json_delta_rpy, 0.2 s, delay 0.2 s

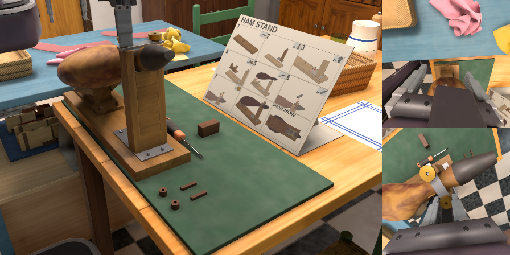R 287 -204 1085, 0 0 -100, -31 -95 0, 29. L 325 332 1017, 0 0 -100, 97 -24 0, 94. Base. Camera -22 -930 1310, 47 73 -50, 84 -55 -1

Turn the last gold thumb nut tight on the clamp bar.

{"right": {"rotation": {"roll": 0.0, "pitch": 0.0, "yaw": -15.8}, "grip": 0.00}}
